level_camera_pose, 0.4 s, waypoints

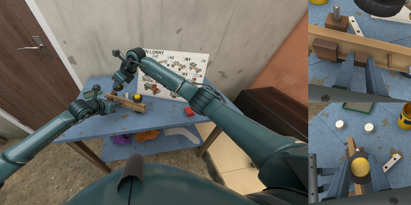R -195 302 462, -61 75 25, 38 0 93, 29. L -212 404 421, 30 58 76, 93 0 -37, 19. Base. Head -9 43. Camera 467, 0 69 73, 100 0 0
R451575366439575525538500593029 L447601355530558576593500463019 B500500500 E500500

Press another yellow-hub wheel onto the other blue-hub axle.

R450576366439575525538500593018 L447601355530558576593500463000
